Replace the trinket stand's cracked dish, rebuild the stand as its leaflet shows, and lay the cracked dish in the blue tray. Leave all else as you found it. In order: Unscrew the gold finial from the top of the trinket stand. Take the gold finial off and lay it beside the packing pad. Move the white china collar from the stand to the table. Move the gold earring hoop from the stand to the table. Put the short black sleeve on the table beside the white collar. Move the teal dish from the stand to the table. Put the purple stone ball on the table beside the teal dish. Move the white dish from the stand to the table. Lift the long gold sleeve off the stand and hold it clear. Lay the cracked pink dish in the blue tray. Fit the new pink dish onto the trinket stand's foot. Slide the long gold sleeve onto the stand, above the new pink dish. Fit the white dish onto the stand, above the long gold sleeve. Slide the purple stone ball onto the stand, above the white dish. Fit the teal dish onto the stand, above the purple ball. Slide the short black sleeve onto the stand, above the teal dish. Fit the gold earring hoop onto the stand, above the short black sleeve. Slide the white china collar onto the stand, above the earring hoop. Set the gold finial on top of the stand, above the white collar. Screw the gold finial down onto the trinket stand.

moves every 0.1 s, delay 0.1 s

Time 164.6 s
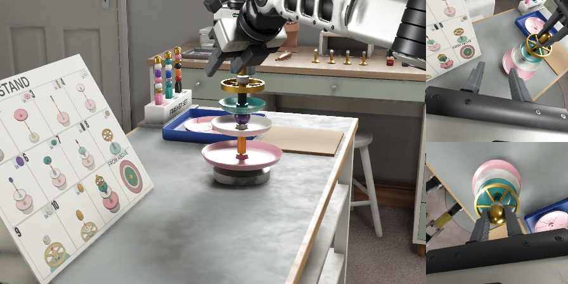C517 R514566579500600500416500554026e580520608 L503556533462564567587500549044e562526435

R501500501500555500500
R501500500500555500500
R501500500500555500500
R501500500500555500500e502493497
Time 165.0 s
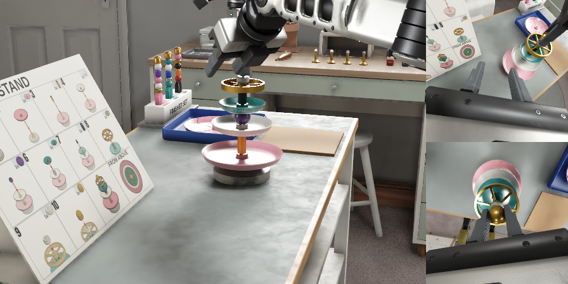C517 R514566579500600500494500600026e580518608 L503556533462564567587500549044e562526435

R501500500500556500500
R501500500500556500500
R501500500500555500500
R501500500500555500500
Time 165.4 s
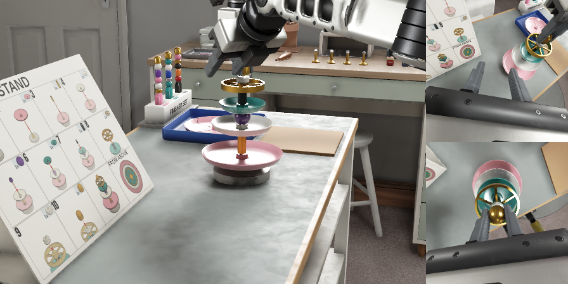C517 R514566579500600500569500572026e581516607 L503556533462564567587500549044e562526435

R501500500499555500500
R501500500499555500500e502492495
R500500500500556500500
R500500500500555500500
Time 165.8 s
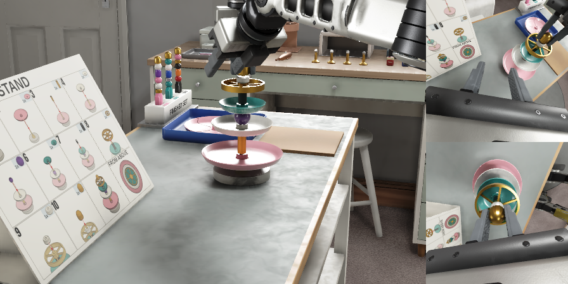C517 R514566579500600500600500499026e582513605 L503556533462564567587500549044e562526435

R501500500500548500500
R501500500500539500512
R501500500500523500500
R500500500500509500500
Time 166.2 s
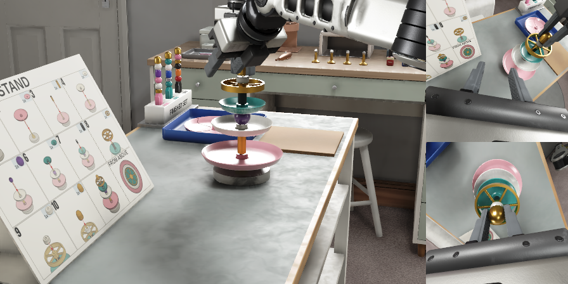C517 R514567579500600500575500434037e582511604 L503556533462564567587500549044e562526435

hold
R500500500500496500500
R500500500500480500500
R500500500500462500500
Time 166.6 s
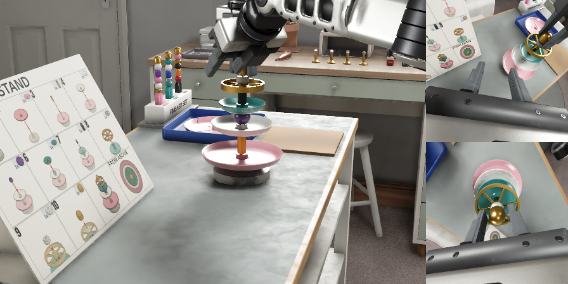C517 R514567579500600500571500429038e582511603 L503556533462564567587500549044e562526435

R500500500500451500500
R500500500500447500500
R500500500500445500500
R500500500500445500500
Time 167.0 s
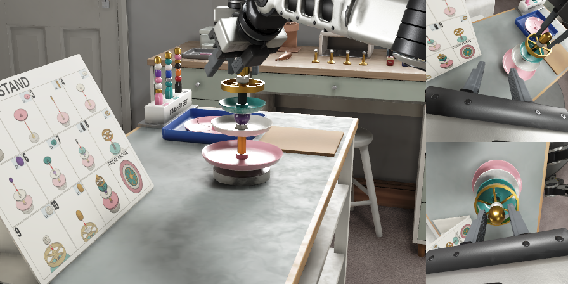C517 R514566579500600500599500488038e582513605 L503556533462564567587500549044e562526435

R500501500500445500500
R500500500500444500500e499502502
R500500500500444500500
R500500500500445501500
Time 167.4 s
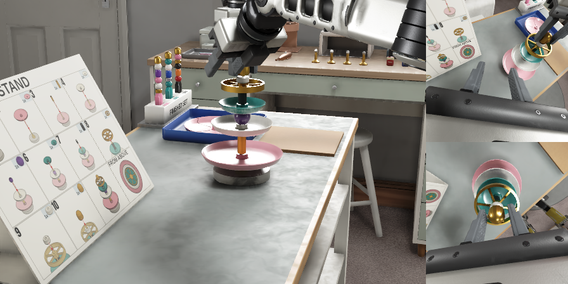C517 R514567579500600500576500565038e581515607 L503556533462564567587500549044e562526435

R500501500500445500500
R500500500500445500500
R500500499500445500500
R500500500500445500500
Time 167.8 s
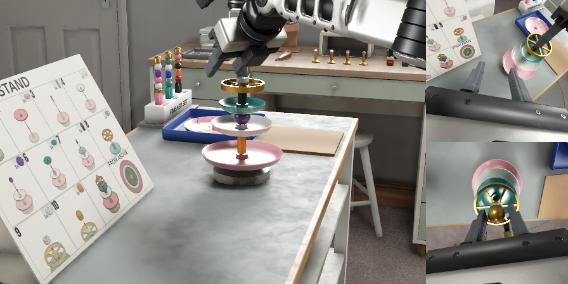C517 R514567579500600500504500600038e580518608 L503556533462564567587500549044e562526435

R500500500500444500500
R499500500500444500500
R500500501500445500500
R500500500500445500500
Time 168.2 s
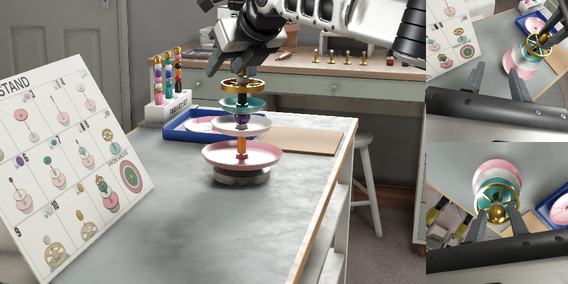C517 R514567579500600500429500570038e579520609 L503556533462564567587500549044e562526435

R500500500500445500500e500501500
R500500500500445500500
R500499500500444500500
R500500500500444500500
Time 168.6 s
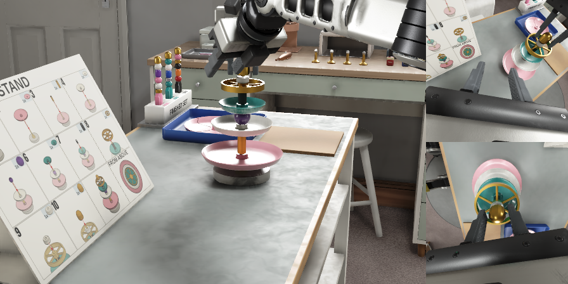C517 R514566579500600500400500496038e579521609 L503556533462564567587500549044e562526435

R500500500500445500500
R500500500500446500500
R500501500500452500500
R500500500500460500500
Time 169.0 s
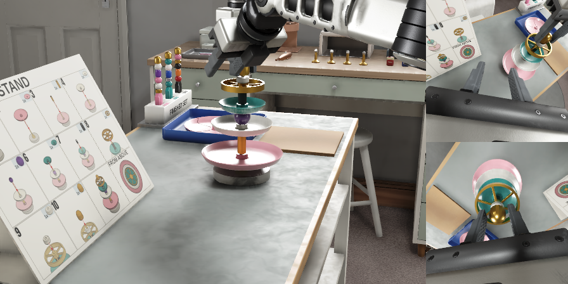C517 R514566579500600500435500424038e579523610 L503556533462564567587500549044e562526435

R500500500500476500500
hold
hold
R500500500500500500483
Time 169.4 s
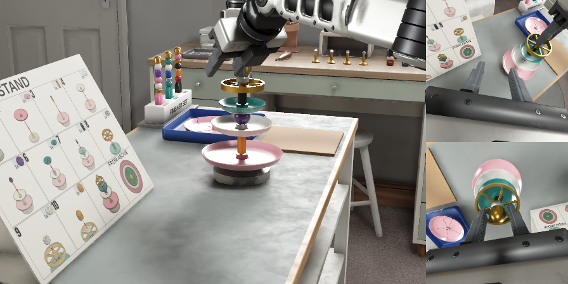C517 R514566579500600500468500405038e578524610 L503556533462564567587500549044e562526435

hold
hold
R500500500500501500500
hold
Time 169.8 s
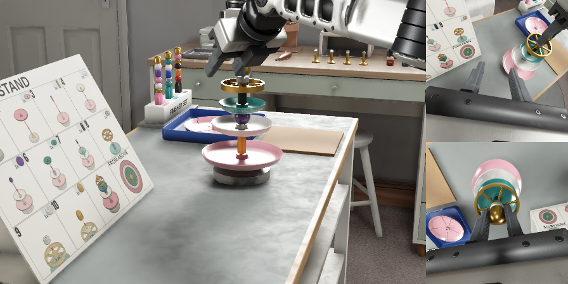C517 R514567579500600500468500405027e578524610 L503556533462564567587500549044e562526435

hold
R500500501500519500500
R500500501500539500500
R500500501500550500500e502494499
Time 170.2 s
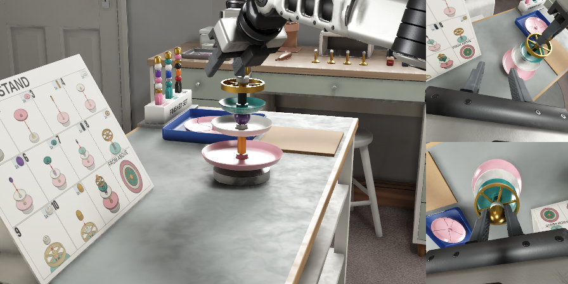C517 R514567579500600500464500407027e578524610 L503556533462564567587500549044e562526435

R500500500500554500500
R501500500500555500500
R501500501500555500500
R500500501500556500500
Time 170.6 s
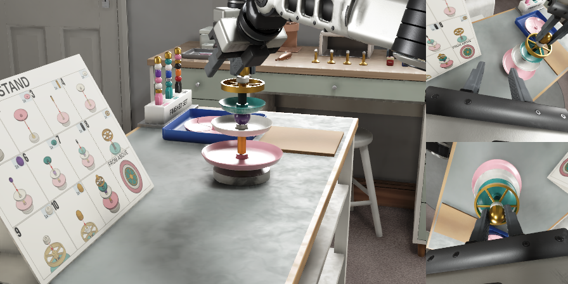C517 R514567579500600500406500465027e579522609 L503556533462564567587500549044e562526435

R500500501500556500500
R501500501500555500500
R501500500500555500500e502493499
R501500500500556500500
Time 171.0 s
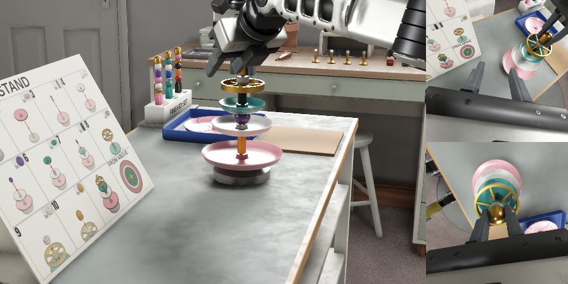C517 R514567579500600500411500545027e579521609 L503556533462564567587500549044e562526435

R501500501500556500500
R501500501500555500500
R501500500500555500500
R500500500500555500500
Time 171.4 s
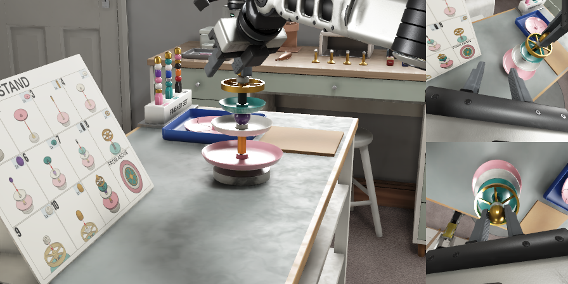C517 R514567579500600500473500596027e580519608 L503556533462564567587500549044e562526435

R500500500500556500500
R501500500500556500500e503492497
R501500500500555500500
R501500500500555500500
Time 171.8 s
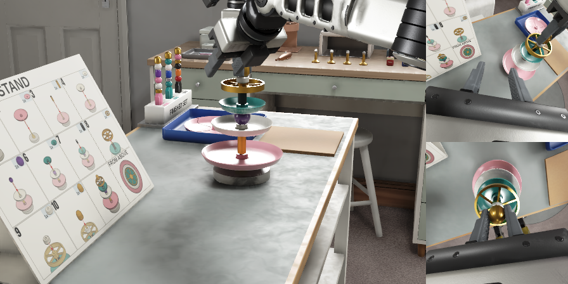C517 R514567579500600500553500585027e581516607 L503556533462564567587500549044e562526435

R501500500500555500500
R501500500500556500500
R501500500500556500500
R500500500499555500500
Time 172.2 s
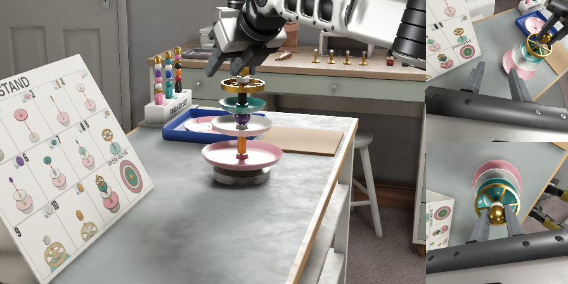C517 R514567579500600500598500519027e581514606 L503556533462564567587500549044e562526435

R500500500500554500500e504492494
R501500500500549500500
R501500500500540500511
R501500500500523500500
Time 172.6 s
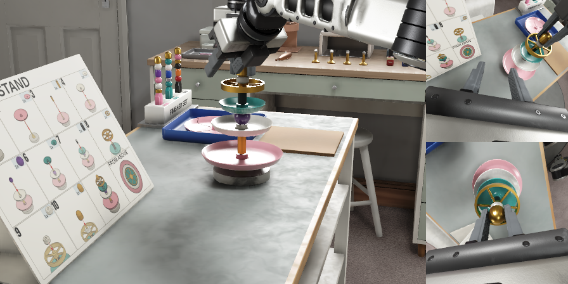C517 R514567579500600500583500444027e582511604 L503556533462564567587500549044e562526435

hold
R499500500500501500500
R499500500500497500500
R500500500500480500500
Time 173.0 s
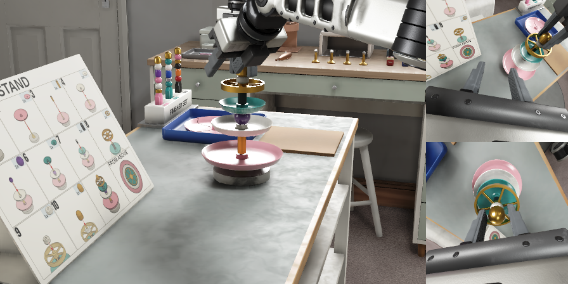C517 R514567579500600500570500428038e582511603 L503556533462564567587500549044e562526435

R500500500500462500500
R500500500500451500500
R500500500500447500500
R500500500500445500500
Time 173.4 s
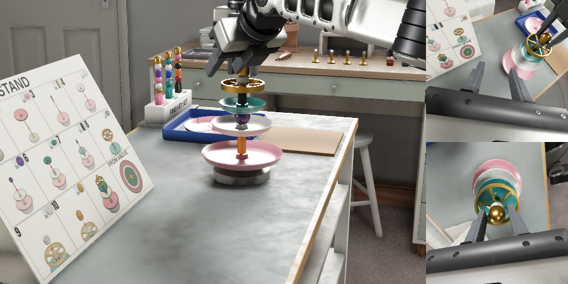C517 R514567579500600500595500468038e582513605 L503556533462564567587500549044e562526435

R500500500500445500500
R500500500500445500500
R500500500500444500500
R500501500500444500500
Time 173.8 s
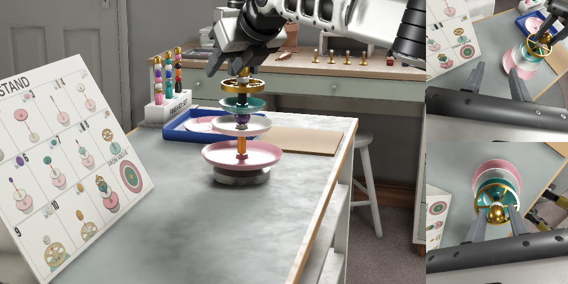C517 R514567579500600500588500548038e581515606 L503556533462564567587500549044e562526435

R500500500500445501500
R500500500500445501500e500501502
R500500500500445500500
R500500500500445500500
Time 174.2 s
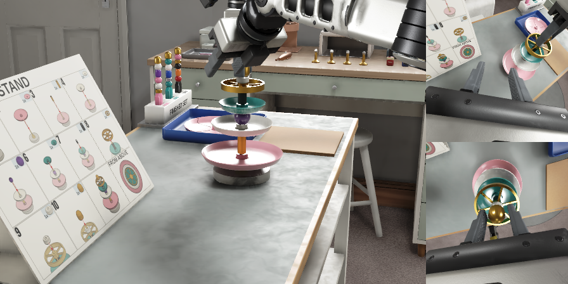C517 R514567579500600500524500597038e580517608 L503556533462564567587500549044e562526435

R500500500500444500500
R500500500500444500500
R500500500500445500500
R500500500500445500500
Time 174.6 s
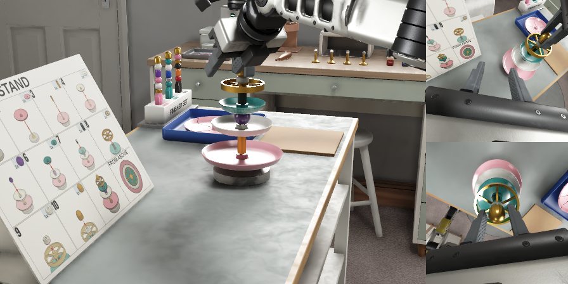C517 R514567579500600500445500583038e580520608 L503556533462564567587500549044e562526435

R500500500500445500500
R500501500500445500500
R500500500500444500500
R500500500500444501500e499500501
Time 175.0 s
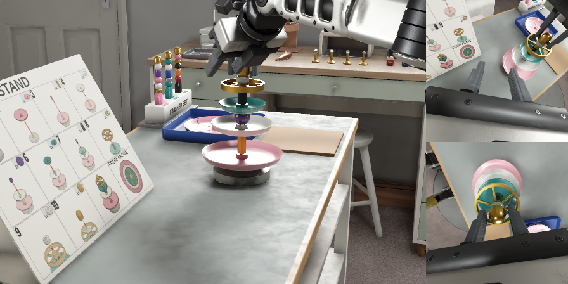C517 R514567579500600500401500516038e579522609 L503556533462564567587500549044e562526435

R500500500500445500500
R500500500500445500500
R500500500500446500500
R500500500500451500500
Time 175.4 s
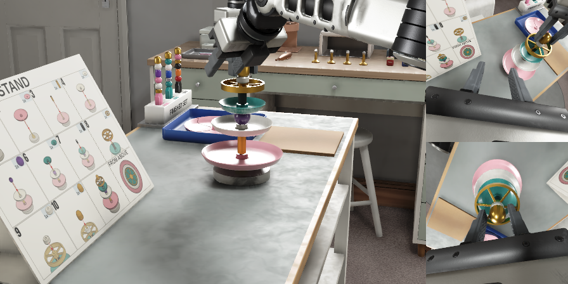C517 R514567579500600500421500438038e579523609 L503556533462564567587500549044e562526435

R500500500500460500500
R500500500500477500500
R500500500500492500500
hold
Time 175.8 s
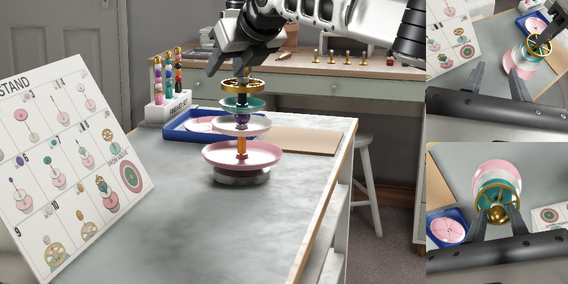C517 R514567579500600500467500406038e578524610 L503556533462564567587500549044e562526435

R500500500500500500483
hold
hold
hold
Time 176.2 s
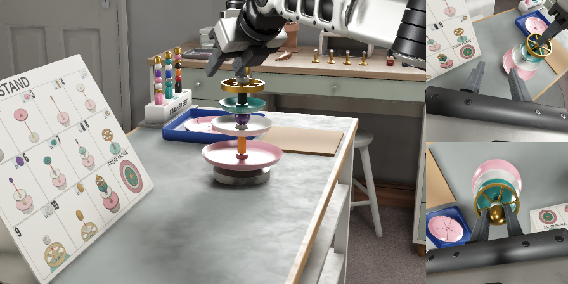C517 R514567579500600500468500405027e578524610 L503556533462564567587500549044e562526435

hold
hold
R500500500500520500500
R500500500500540500500
R501500500500550500500
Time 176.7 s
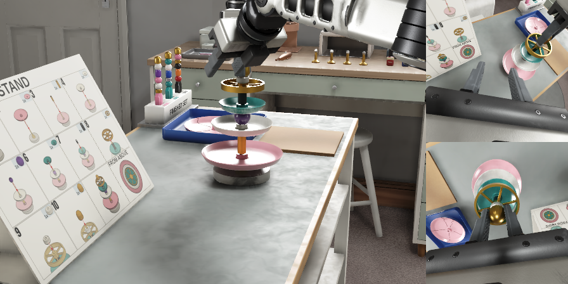C517 R514567579500600500458500409027e578524610 L503556533462564567587500549044e562526435

R501500501500553500500
R500500501500555500500e502493499
R500500500500556500500
R501500500500556500500
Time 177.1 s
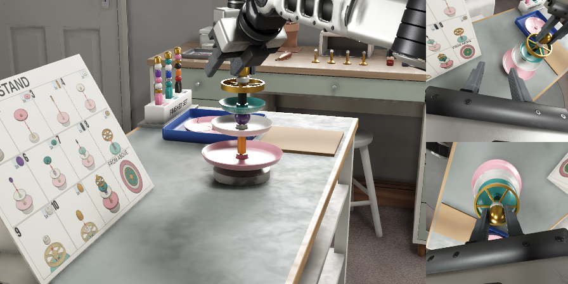C517 R514567579500600500406500465027e579522610 L503556533462564567587500549044e562526435

R501500501500555500500
R501500501500555500500
R500500500500556500500
R500500500500556500500
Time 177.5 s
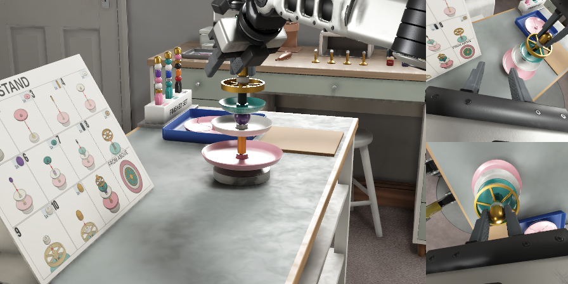C517 R514567579500600500411500545027e579521609 L503556533462564567587500549044e562526435

R501500500500556500500
R501500501500556500500e502493498
R501500500500555500500
R501500500500555500500
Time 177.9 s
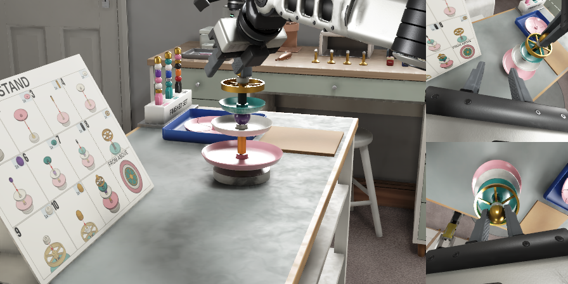C517 R514567579500600500473500596027e580519608 L503556533462564567587500549044e562526435

R501500500499556500500
R501500500499556500500
R500500500500555500500
R500500500500555500500e502493495
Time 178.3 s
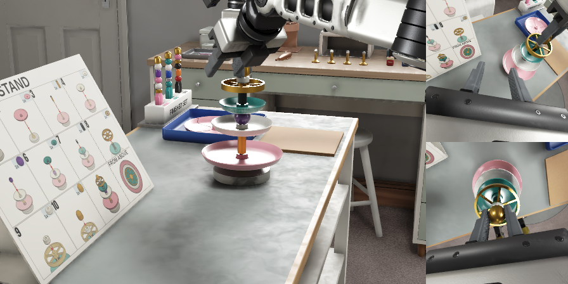C517 R514567579500600500553500585027e581517608 L503556533462564567587500549044e562526435

R501500500500556500500
R501500500500556500500
R501500500499555500500
R501500500499555500500
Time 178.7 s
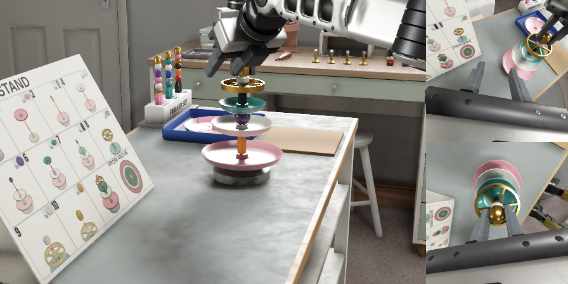C517 R514567579500600500598500519027e581514606 L503556533462564567587500549044e562526435

R500500500500554500500
R500500500500549500500
R501500500500540500511
R501500500500523500500
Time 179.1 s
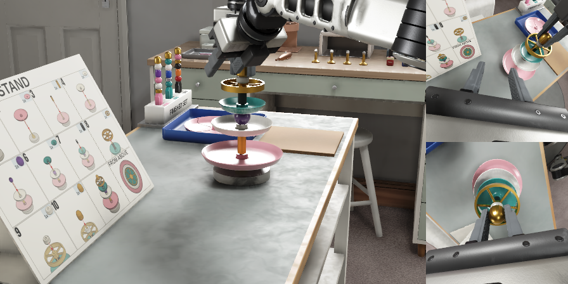C517 R514567579500600500583500444027e582512605 L503556533462564567587500549044e562526435

R500500500500508500500
hold
R500500500500497500500
R500500500500481500500e500499500
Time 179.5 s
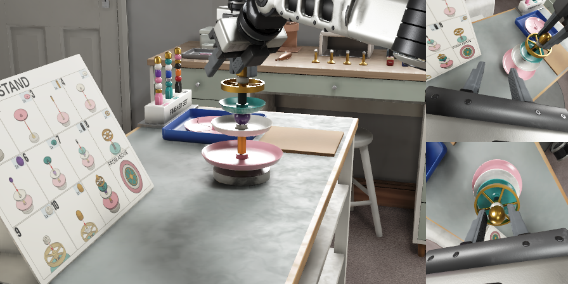C517 R514567579500600500569500428038e582512604 L503556533462564567587500549044e562526435

R500500500500463500500
R499500500500452500500
R500501500500447500500
R500500500500445500500
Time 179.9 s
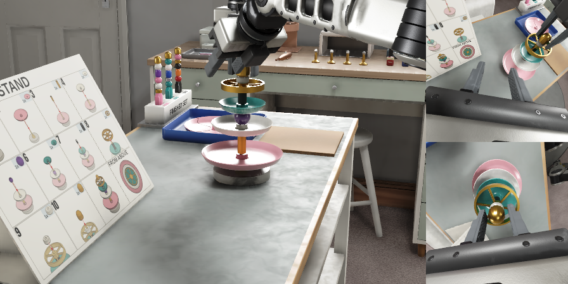C517 R514567579500600500594500467038e582513605 L503556533462564567587500549044e562526435

R500500500500445500500
R500500501500446500500
R500500500500446500500
R500500500500445500500
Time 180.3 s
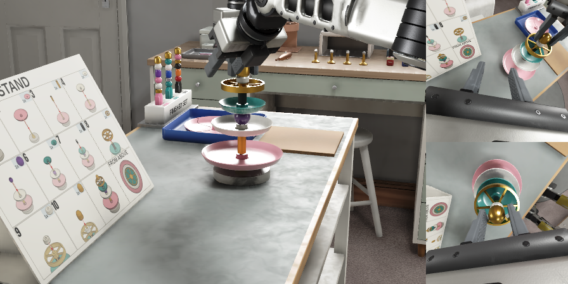C517 R514567579500600500589500546038e581516607 L503556533462564567587500549044e562526435

R500500500500445501500
R500500500500445501500
R500500500500445500500e499502500
R500500500500446500500
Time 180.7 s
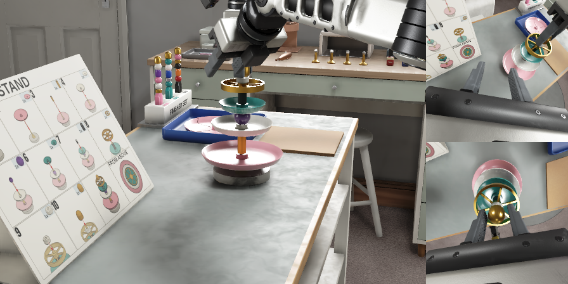C517 R514567579500600500527500596038e580518608 L503556533462564567587500549044e562526435

R500500499500446500500
R500500500500445500500
R500500500500445500500
R500500500500445500500
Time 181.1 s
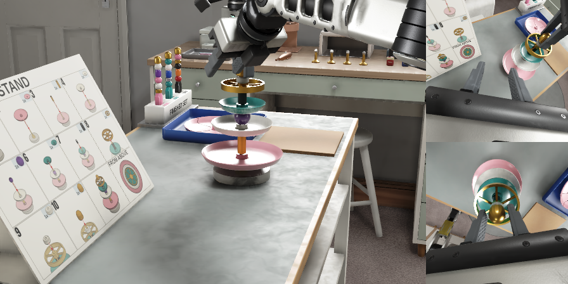C517 R514567579500600500449500586038e580520609 L503556533462564567587500549044e562526435

R500500500500445500500
R500500501500446500500
R500500500500446500500
R500500500500445500500
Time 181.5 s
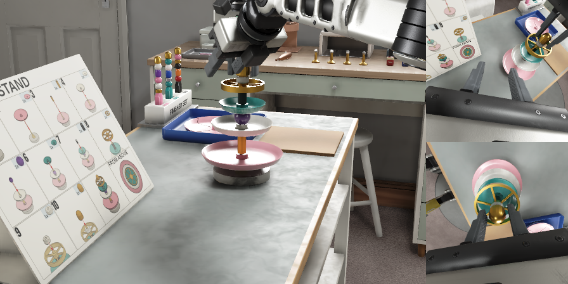C517 R514567579500600500402500521038e579522609 L503556533462564567587500549044e562526435

R500500500500445500500e500501500
R500501500500445500500
R500500499500445501500
R500500500500446500500
